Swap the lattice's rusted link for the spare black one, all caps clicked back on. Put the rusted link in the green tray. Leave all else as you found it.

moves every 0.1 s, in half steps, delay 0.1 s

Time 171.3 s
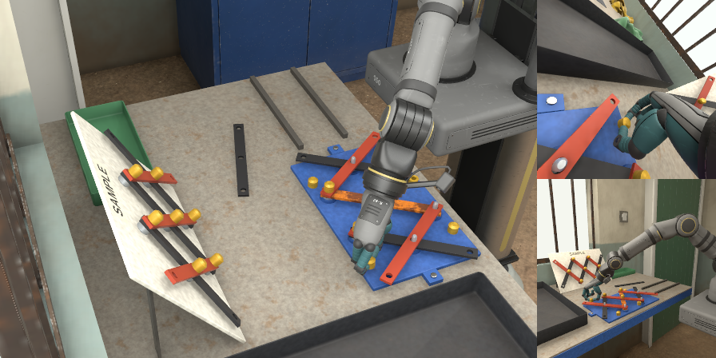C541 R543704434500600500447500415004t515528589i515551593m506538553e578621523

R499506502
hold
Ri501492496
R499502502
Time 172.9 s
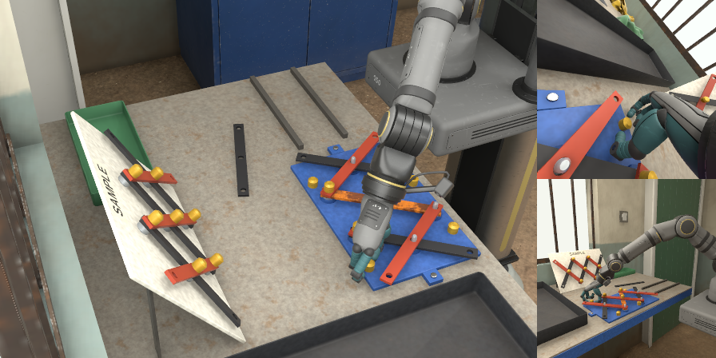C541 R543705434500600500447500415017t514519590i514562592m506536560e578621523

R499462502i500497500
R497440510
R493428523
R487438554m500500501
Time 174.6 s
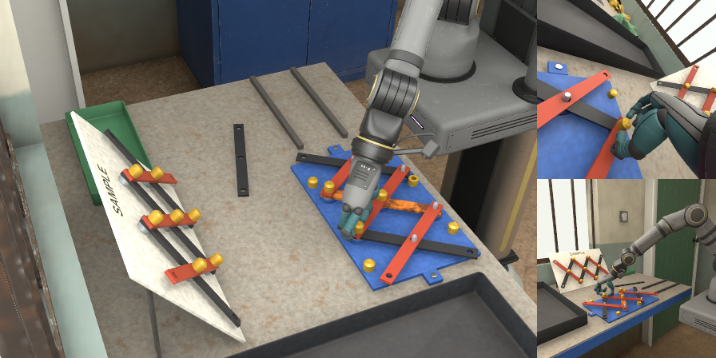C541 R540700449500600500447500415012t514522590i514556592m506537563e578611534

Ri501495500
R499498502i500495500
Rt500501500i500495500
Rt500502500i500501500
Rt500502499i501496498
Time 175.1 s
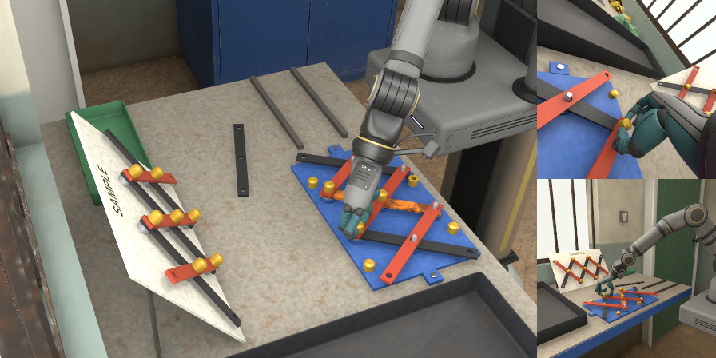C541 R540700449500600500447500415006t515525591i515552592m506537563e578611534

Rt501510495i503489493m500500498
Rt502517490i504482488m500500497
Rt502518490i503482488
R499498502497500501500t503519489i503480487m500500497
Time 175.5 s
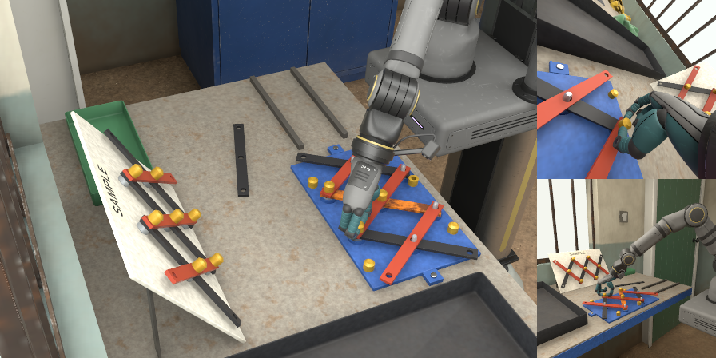C541 R540700449500600500447500415004t514526590i516551591m506537560e578611534

R500502504488500507500m500500497
R503504508478500514500
R507506512468500520500m500500497
R508506515463500522500
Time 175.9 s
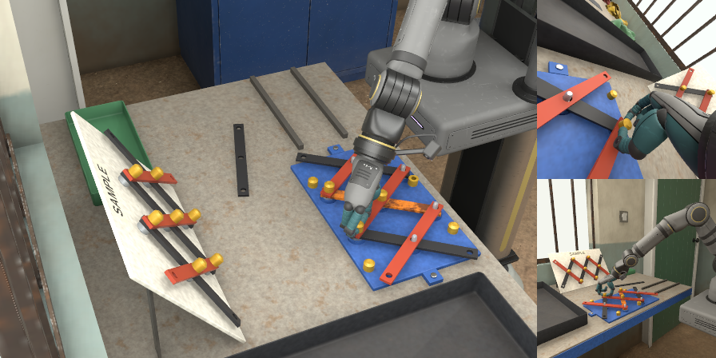C541 R540700449494599491448490415004t514527590i515551592m506537557e583610534

R509506518460500523500
R509504518460500523500t504518490m500500498
R506502516469500518500
R503506512483500512500
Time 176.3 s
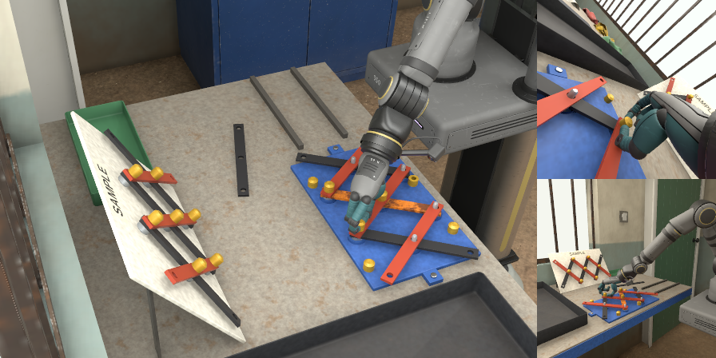C541 R541699450484595472450468420002t514530589i514553594m506537554e596611531

R500508504502500501500t503515491i505477483m500501498
R498508499520500490500
R497508496534500481500
R494504495540500477500
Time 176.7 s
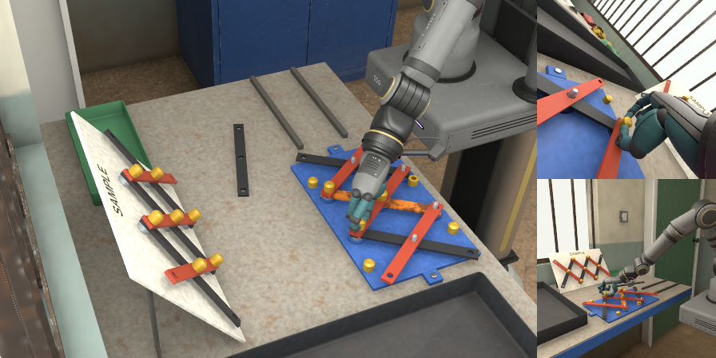C541 R541699450487596477449473418003t513530589i515553594m506538552e594610532

R492496494540500477500
R492488494537500478500
R493486497528500483500
hold
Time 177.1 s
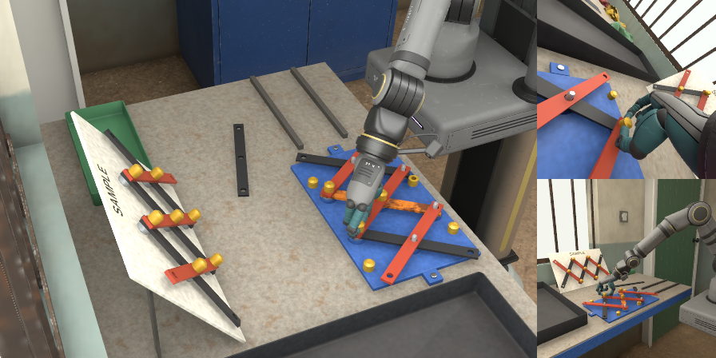C541 R540699450498600497447496415004t513528589i516552593m506538552e578610535

Rt504518490i504479485
hold
hold
hold
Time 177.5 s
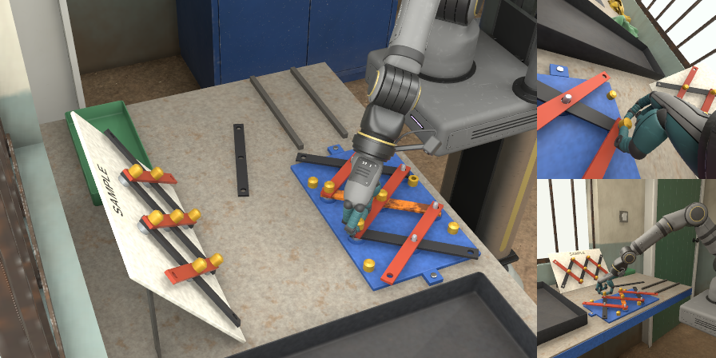C541 R540698450500600500447500415004t514528589i515552593m506538552e576610536

R496484505t504516491i504481487
R490472511t503513492i503483489
R473474529t503511494i503485491
R456490545t502510495i502487492
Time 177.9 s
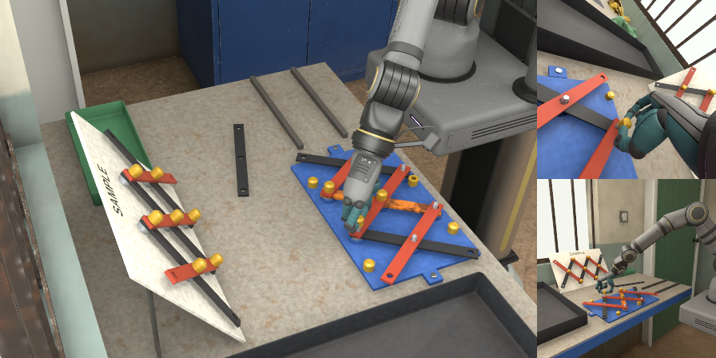C541 R539695451500600500447500415004t515527589i516551593m506538552e576609538

R456524545t502509495i502489493
R466548535t501509496i502490494
R482558520t501508496i502491495
R491552509
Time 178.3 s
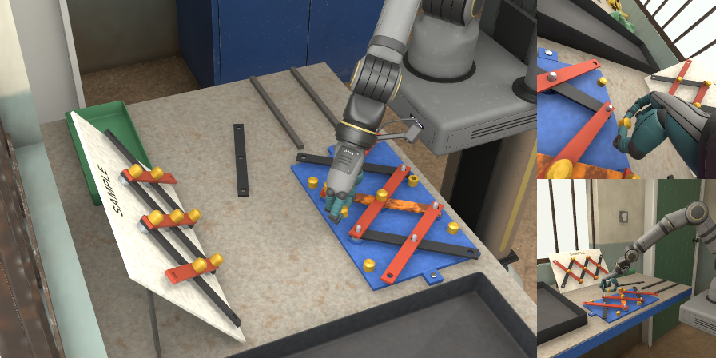C541 R534700456500600500447500415005t515527589i515551592m506538552e573609539

R497534505
R498518504i501492496
hold
hold
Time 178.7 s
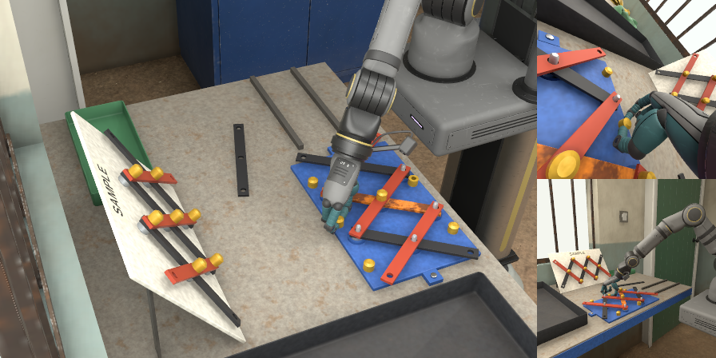C541 R533704457500600500447500415005t515527589i515551592m506538552e572611537

hold
Rt501504498i501496498
Rt500500501i500499500
Rt500499500i500501500
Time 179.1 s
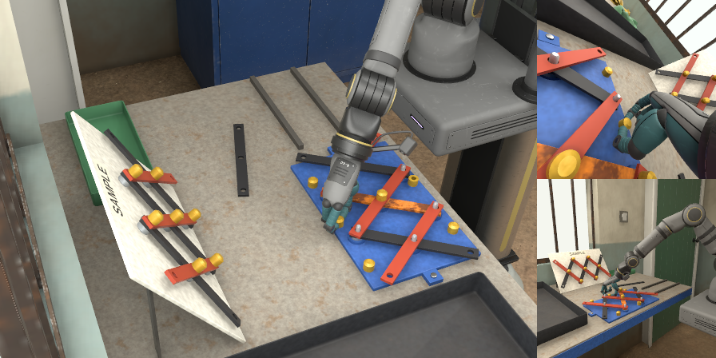C541 R533704457500600500447500415005t515526589i515551592m506538552e572611537

Rt500498500i500502500
Rt500498499i500503500
Rt500497500i500504501
Rt499493501i499509500m500499504
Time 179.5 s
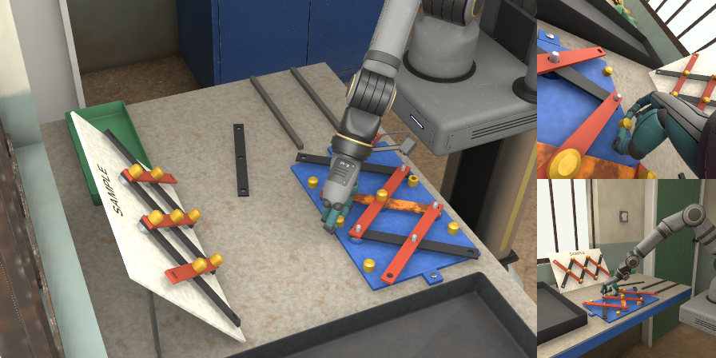C541 R533705457500600500447500415009t515524589i516553592m506538552e572611537

Rt499495501i498509500m500499505
Rt500498501i498508500m500500506
Rt500501500m500500505
R499488502t500501500i500499500m500500505
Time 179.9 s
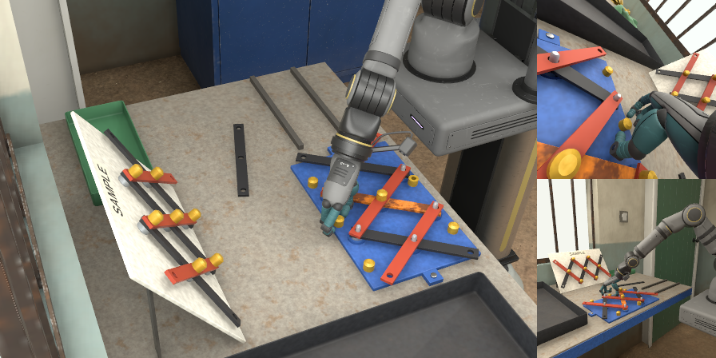C541 R533705457500600500447500415017t514520590i514562592m506537559e572611537

R499470502i500497500
R506448505
R520430514
R546432529i500499500
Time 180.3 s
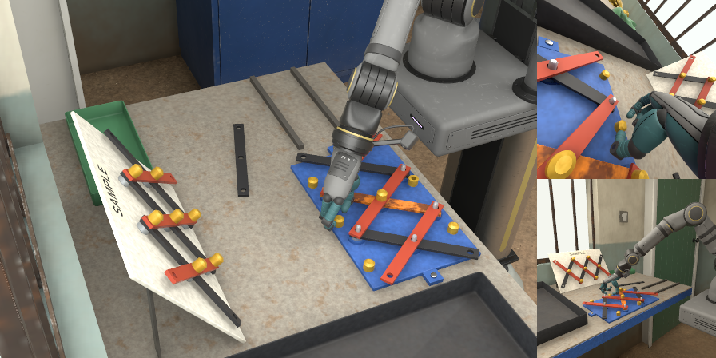C541 R534699457500600500447500415015t514520590i514559592m506537562e573608540

R577450548
R592480558500500500500
R589508556
R568528544
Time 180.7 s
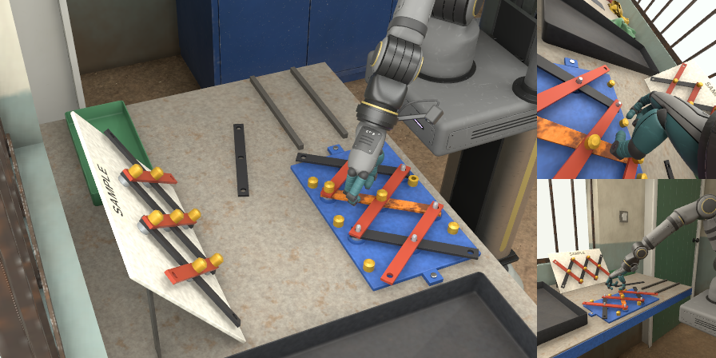C541 R546694465500600500447500415015t514520590i514559592m506537562e582602548

R541538526
R519536511
hold
hold
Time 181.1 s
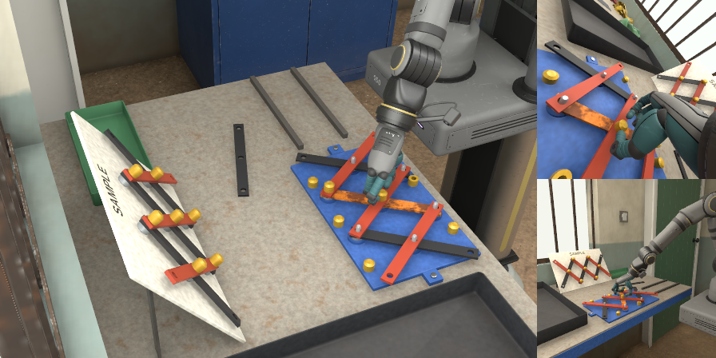C541 R551699467500600500447500415015t514520590i514559592m506537562e586601547

R499504502
hold
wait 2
R499500502t500504500i500495500
hold
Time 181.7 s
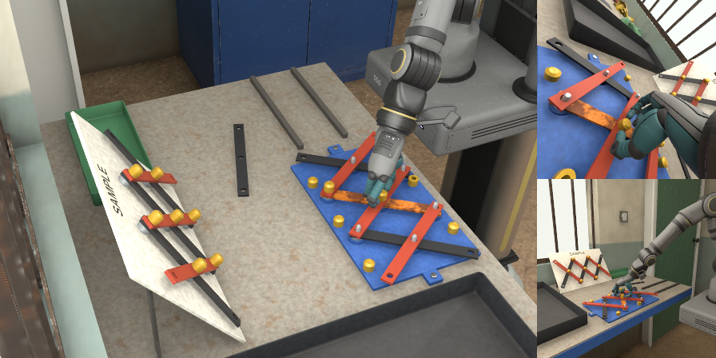C541 R551700468500600500447500415014t514521590i514558592m506537562e586602546

Rt500504500i500495500
Ri501495500
Rt500502500i500495500
Rt500502500i500497500
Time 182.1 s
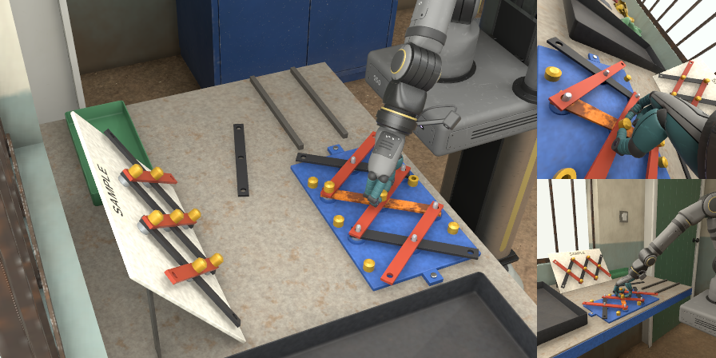C541 R551700468500600500447500415007t514525591i515552592m506537562e586602546

Rt500503500i500500499
Rt501505497i502492496m500500499
Rt501513493i503485491m500500497
Rt502518489i504480487
R499498502m500500497
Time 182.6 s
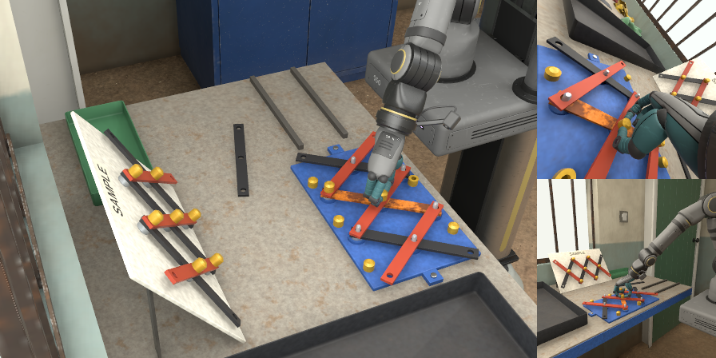C541 R551700468500600500447500415005t514526590i516550591m506537560e586602546

R497498501502500501500t503520489i503480487m500500497
R494502499512500494500
R494504495524500487500m500500497
R491504491535500479500
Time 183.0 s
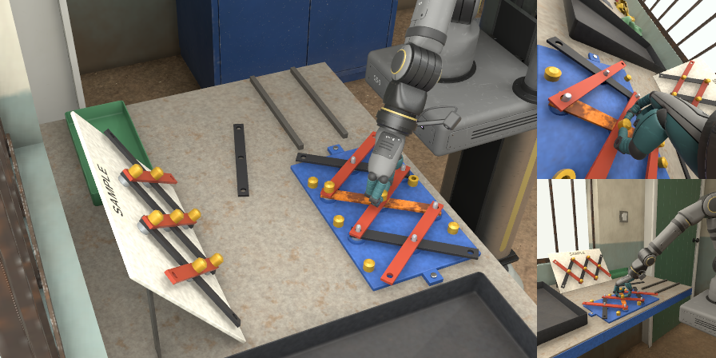C541 R551700467501600504447504415004t513526591i516550592m506537557e584602546

R492504489539500474500
R492504489542500472500t504520487m500500498
R492504489540500473500i503483489
R494504490531500477500
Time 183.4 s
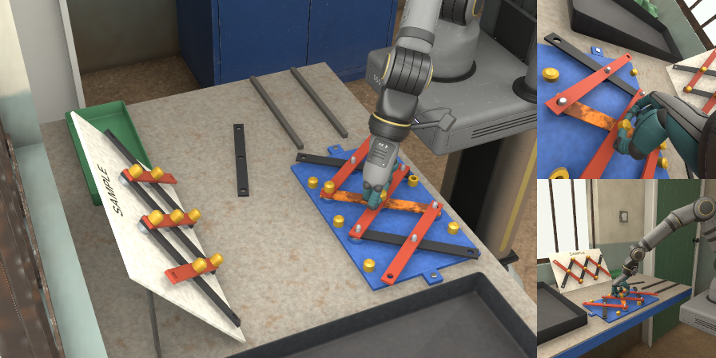C541 R551699467514596524449527419004t514525591i516547591m506537554e576606542

R494506495518500486500t503521488i504483487m500501499
R498506499498500499500
R500506504481500511500
R502504510468500520500
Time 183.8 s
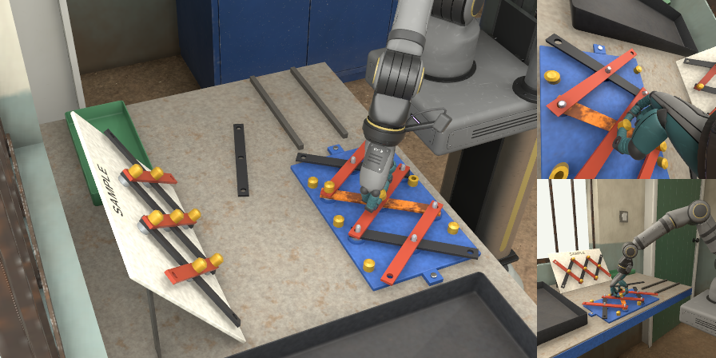C541 R551699467517595527450532419004t515526590i515548592m506538553e575607541

R502502510462502524500
R504496511459502525500
R504490511462500524500t502519490
R505488507470498517500
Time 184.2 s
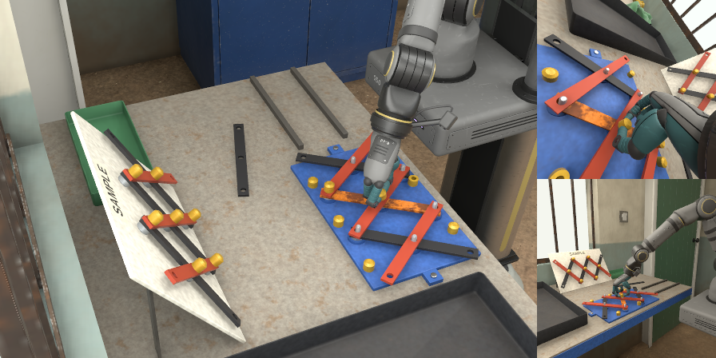C541 R551699467504600508447509416004t515527590i515548592m506538553e582603546

R505490504482498509500t501515493i504485489m500500499
Rt500510495i502488492
Rt500507497i502491494
hold
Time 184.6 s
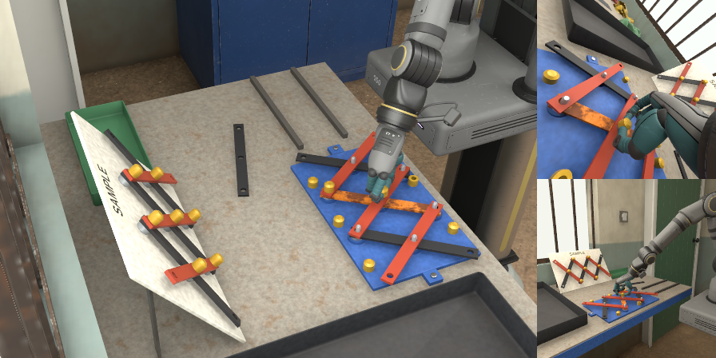C541 R551698467500600500447500415004t514527590i518549592m506538552e585601547

hold
hold
R491486500t501506498i501492495
R482474496t501505498i501493496
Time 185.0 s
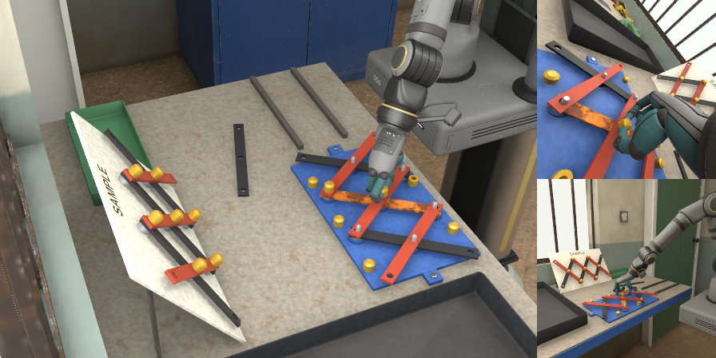C541 R551698467500600500447500415005t514526590i515549592m506538552e585601548

R456472486t501504499i501494497
R429480473t501504499
R399492460t500503499i501495497
R378498453
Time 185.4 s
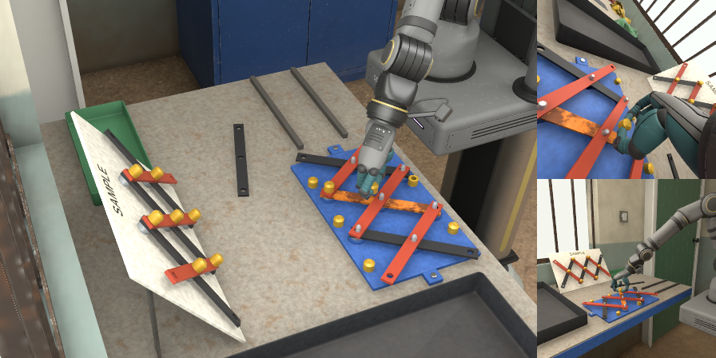C541 R543694464500600500447500415005t515525591i515549592m506538552e580603547

R371506449
R374518453m500500501
R406542464t501505498
R442562479i501494497
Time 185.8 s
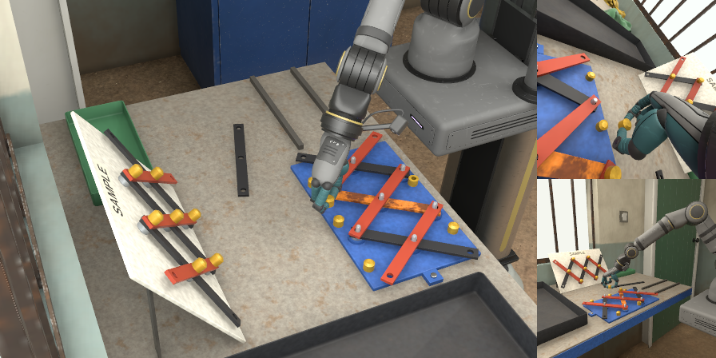C541 R524696457500600500447500415005t514525591i515549592m506538553e567611541

R473568491t501506497i502493496
R489558499t501507497i502492496
R496538500t500504498i501495497m500500499
Rt500503499i500496498
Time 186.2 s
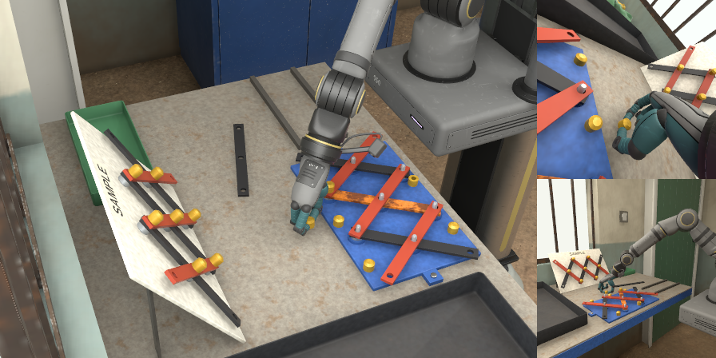C541 R521706455500600500447500415005t515525590i516549591m506538553e563616537

Rm500500501
hold
hold
hold
Rt500502499i500497498
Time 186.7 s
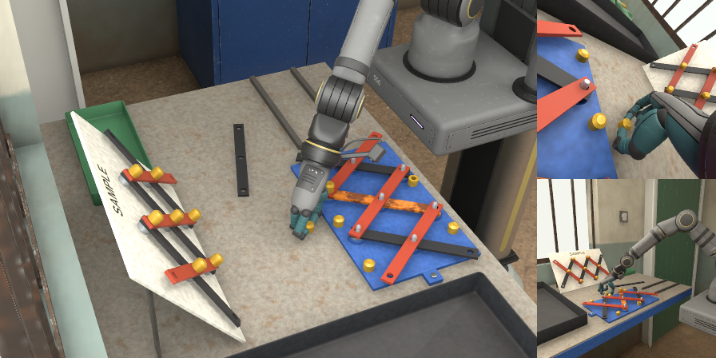C541 R521707455500600500447500415005t515525591i516549591m506538554e563616536

Rt500501500i500499500
Rt500499500i500501500
Rt500498500i500501500
Rt500498500i500502500
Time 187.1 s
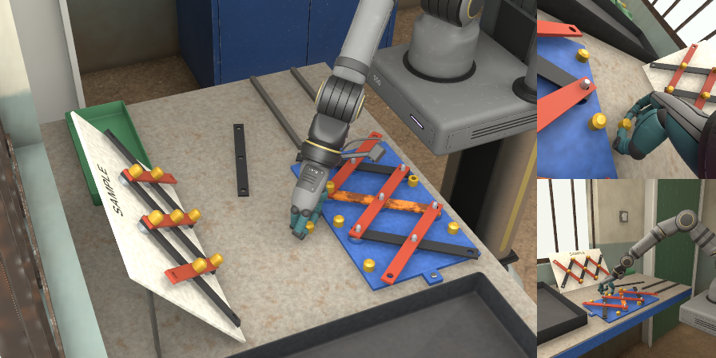C541 R521707455500600500447500415007t514524591i515550591m506538554e563616536

R499500502t500497500i500502500
Rt499494501i499508500m500500501
Rt499493501i499510500m500499504
Rt499494500i498509500m500500505
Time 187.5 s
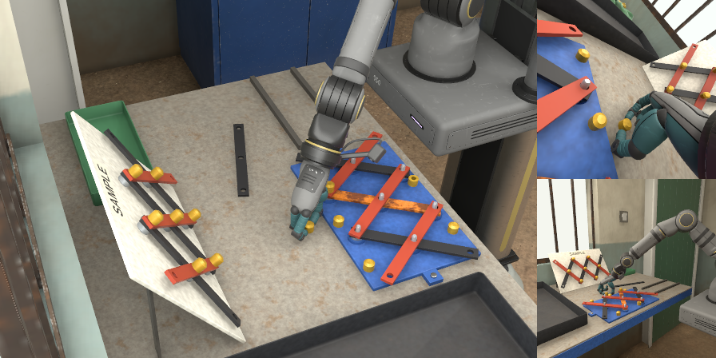C541 R521707455500600500447500415015t514520591i515557591m506537555e563616537

Ri499504501m500500505
R501498503t501499500i500500501m499500505
R501482503t501507498i501492498m499499503
R502460505t502518494i503483492m500499499
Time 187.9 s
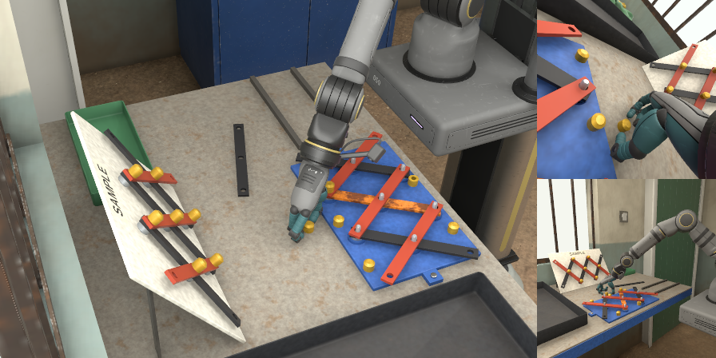C541 R521706455500600500447500415016t513519590i514559591m505537561e563616537

R504430511t504526488i505477485
R509414522t500495502i499506503m500500501
R527426555t500493502i498508504
R541454586t500492502i498510504
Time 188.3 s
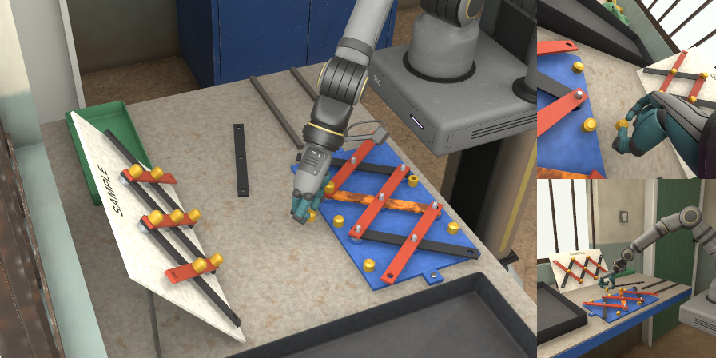C541 R522696458500600500447500415009t514524590i515555591m505536561e566610542

R547490596t500495501i499505501
R543516587t500499500i500500499
R530534559
R515540534i500499500
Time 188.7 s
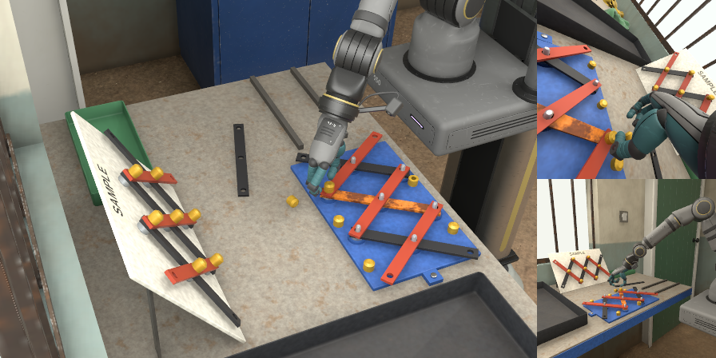C541 R529696471500600500447499415016t514519591i514559591m505536562e572603551

R505530513
hold
hold
R499502502
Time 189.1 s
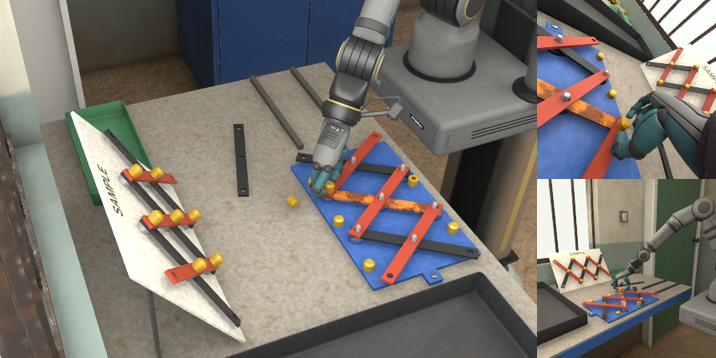C541 R530700473500600500447500415015t514520590i514559592m505536562e572604550

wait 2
R500500500t500502500i500497500
Rt501505500i501495500
R503498499i501495500
Ri500495500
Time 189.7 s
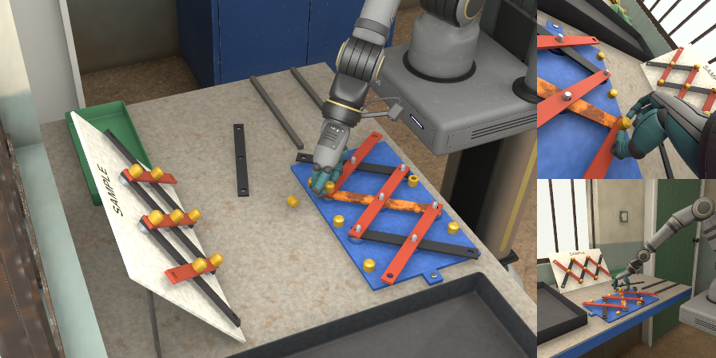C541 R530700473500600500447500415011t514522591i514556592m505536562e572604550

Rt500502500i500495500
R499500502i501495500
Rt500502500i500500499
Rt499499500i500499499
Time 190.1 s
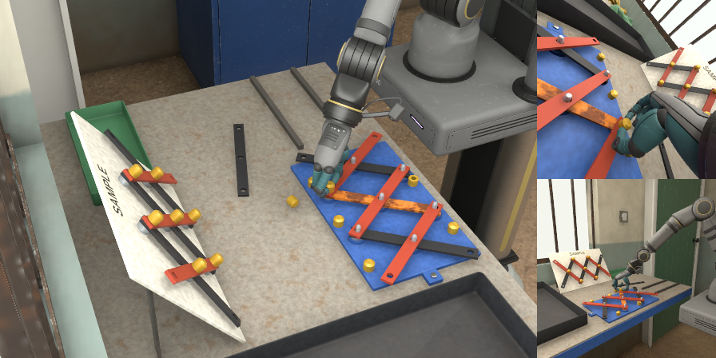C541 R530700472500600500447500415006t515525591i515552592m505536562e572604550

Rt500506497i501492496m500500499
Rt501514492i503484491m500500497
Rt502519489i504481487
R499498502497502501500i504482488m500500497
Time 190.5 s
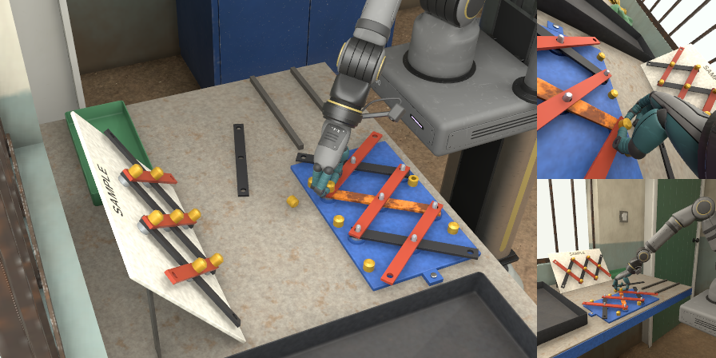C541 R530700472500600500447500415004t514526590i516550591m505536560e572604549

R502502505488502507500t503519489i503481487m500500497
R503504508478500514500
R507504512466500519500m500500497
R509504513462498524500e555494478
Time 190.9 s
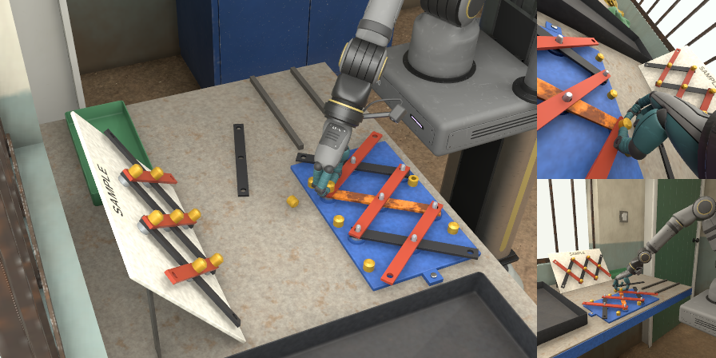C541 R530700473496600494447492416004t514527590i516551592m505537557e576603549

R508504515459500525500
R507504517461500526500t504517491i504479486m500500498
R506504516471500519500
R503508512484500510500
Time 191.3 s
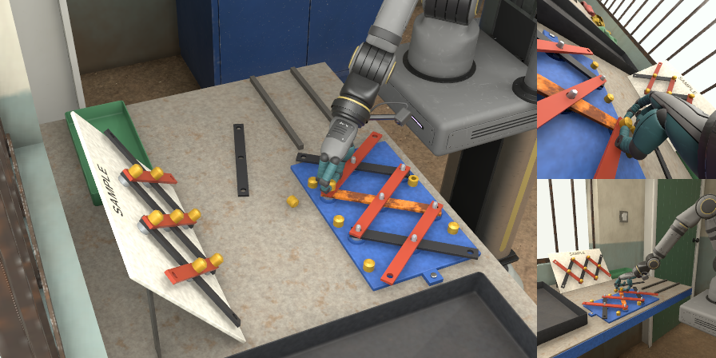C541 R531699473484595473449469420003t513529589i515552593m505537554e582602546

R500508504504500497500t504516490i505478484m500501499
R498508499522500486500
R497508496532500480500
R495506496538500476500
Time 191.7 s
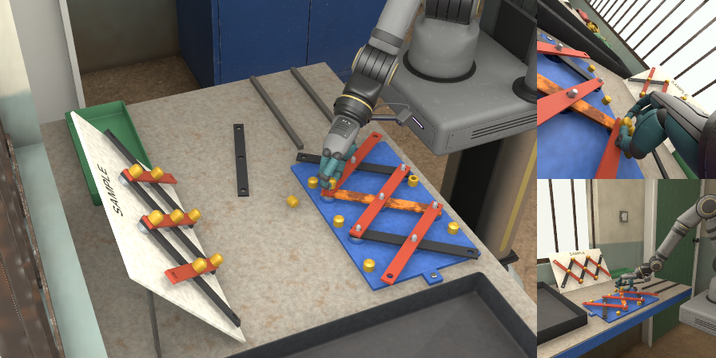C541 R531699473485596475449470419003t514529590i515552593m505537553e581602547

R494498495540500477500
R491490496540500477500
R493488497530502483500
hold
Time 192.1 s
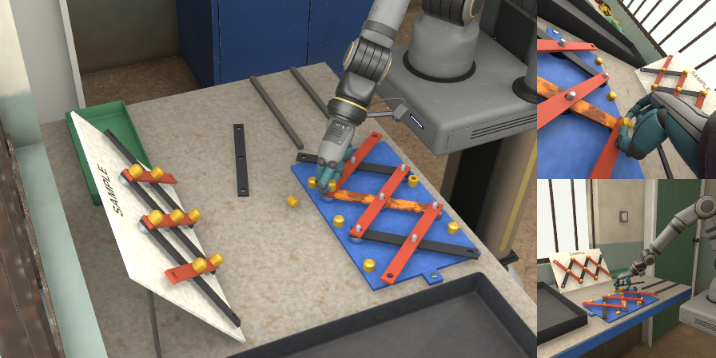C541 R531699473497600495447494415004t514528590i515552592m505537553e572603551

hold
R497494501t503519489i505480486
hold
hold
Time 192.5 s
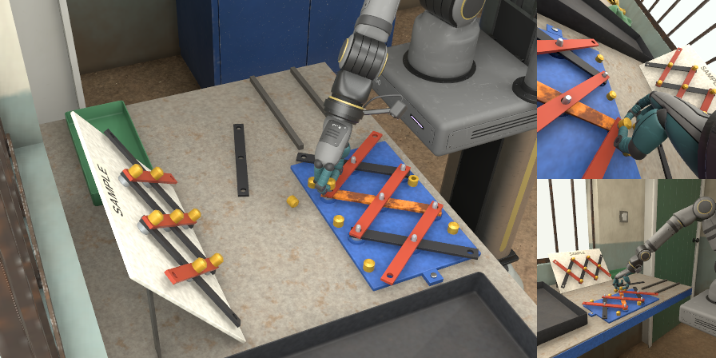C541 R531698473500600500447500416004t514527590i515551592m505537553e570604552

hold
hold
R496486500t502517490i504481487
R487474500t502514492i504484490
R463472498t502512494i503486492
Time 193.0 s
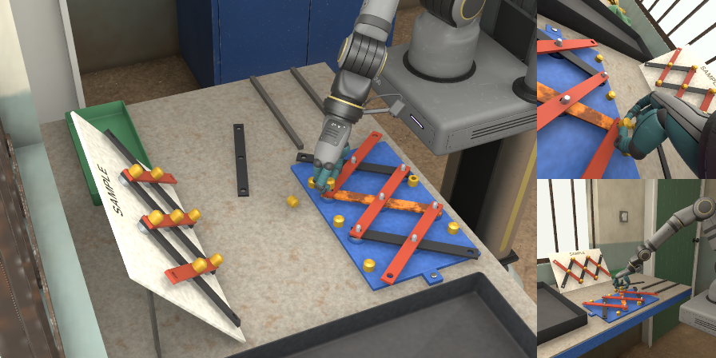C541 R530697473500600500446500416004t514527590i515551592m505537553e570603553

R437482497500498500500t502510495i503487493
R417504493t501509495i502488493
R410526494i501489494
R431548496t501508496i499491495
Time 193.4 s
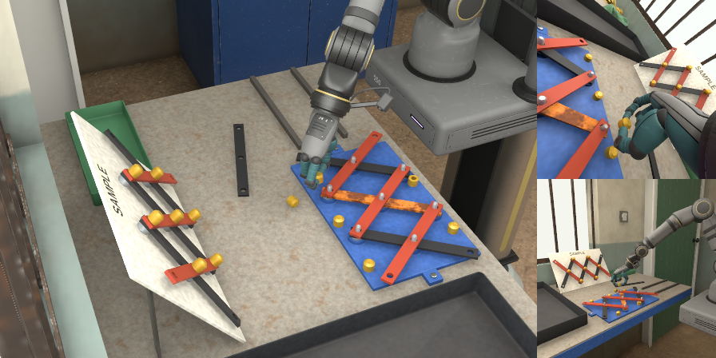C541 R522695472500600500447500415005t513527590i515550592m505537553e563607554

R457562497
R482560500
R493552501t502508496i502492495
R499532502i502492496
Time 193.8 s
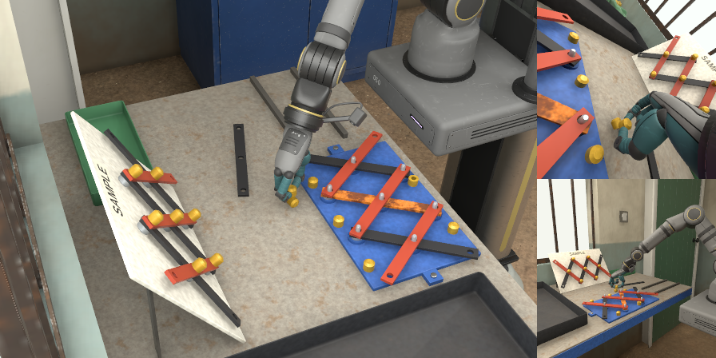C541 R514703471500600500447500415005t514526589i515550592m505537553e558611550

R500526504501500498500t501507497
hold
hold
hold
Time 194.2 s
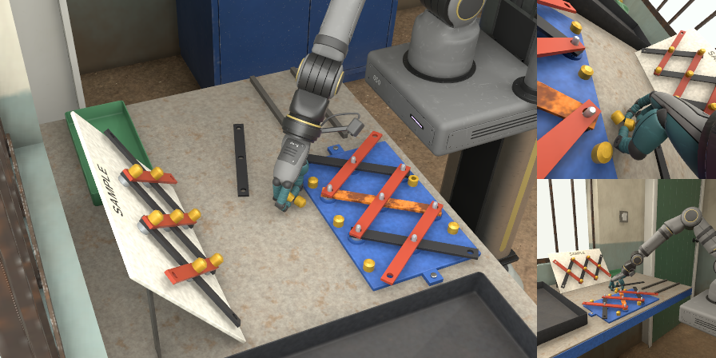C541 R514707471500600500447500415004t514527589i516550592m505537553e557612549

hold
hold
hold
hold
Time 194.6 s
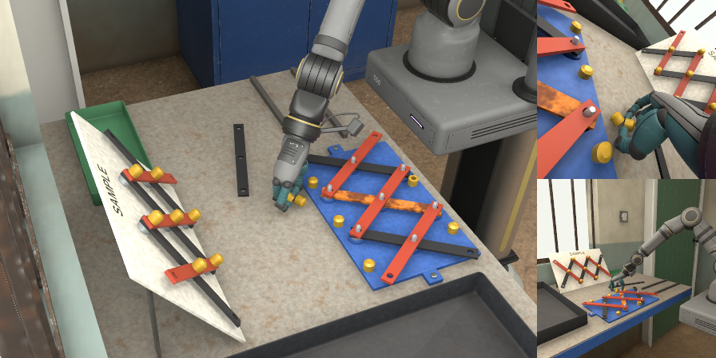C541 R514707471500600500447500415004t514527589i516550592m505537553e557612549

Rt501507497i500493497
hold
hold
R499488502
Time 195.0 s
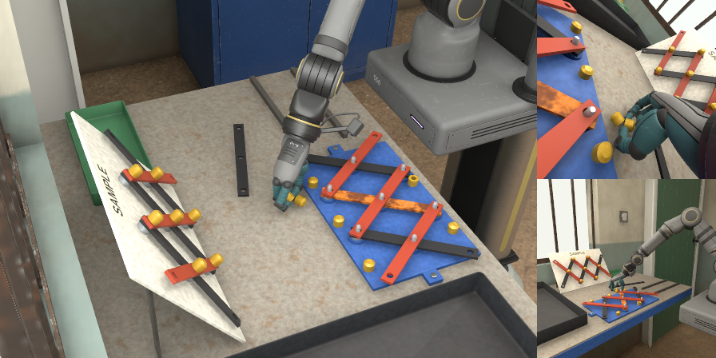C541 R514707471500600500447500415004t514527589i515550591m505537553e557612549

R499474502
R499450502502502501500t501506497i501495498
R495434506506506505500t501503499i501497499
R474434525514514511500
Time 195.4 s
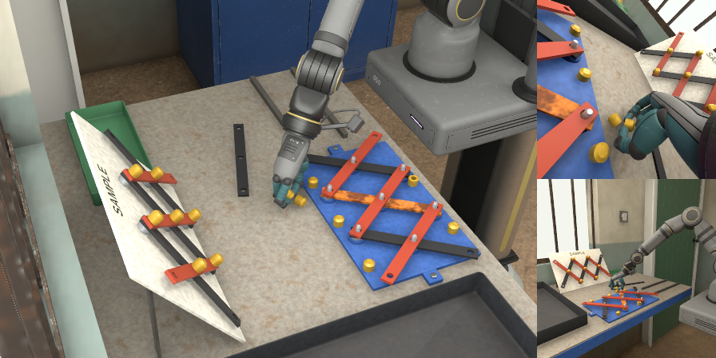C541 R514703471500600500447500415004t514527589i515550592m505537553e559610551

R452448548522522519500
R429466570526528524500m500500501
R415482584530532525500
R408492591533534529500
